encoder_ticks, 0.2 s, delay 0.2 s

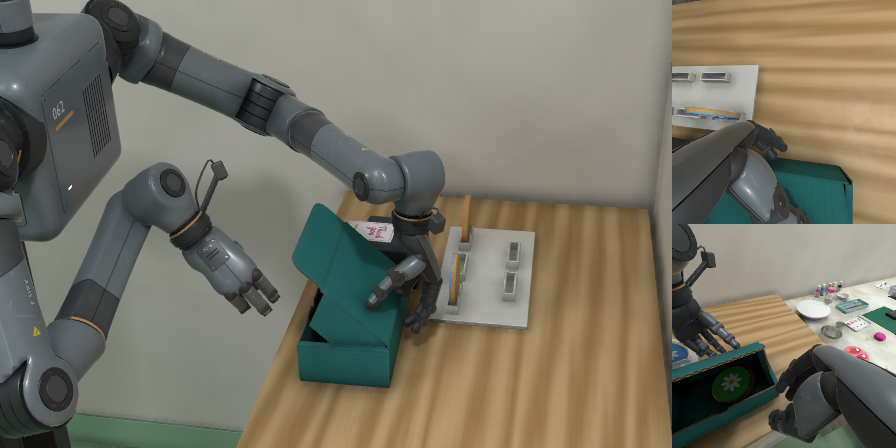R joints 17 33 -73 138 -11 -105 137, 366 -5 939, 23 49 -84, 67 -71 -23, 22, tips 17 28 124, 25 66 125, 6 67 125, -13 40 67. L joints 49 32 -53 84 63 -91 92, 561 57 874, -51 -44 -73, -56 -48 68, 85, tips 17 4 124, 28 -97 125, 6 -98 124, -13 -40 66. Torso joints 706. Base. Camera 727 -1244 1781, -16 85 -50, 99 16 -4
2241,2429,1215,3616,1920,856,3610,22,17,28,124,25,66,125,6,67,125,-13,40,67,2600,2407,1447,3005,2761,1013,3097,85,17,4,124,28,-97,125,6,-98,124,-13,-40,66,706,0,0,2048

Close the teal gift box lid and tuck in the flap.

2336,2377,1218,3646,2050,744,3506,22,17,27,123,26,66,124,6,67,125,-13,40,66,2599,2408,1446,3008,2759,1014,3099,83,16,3,124,28,-96,125,6,-98,124,-13,-40,66,705,0,0,2048
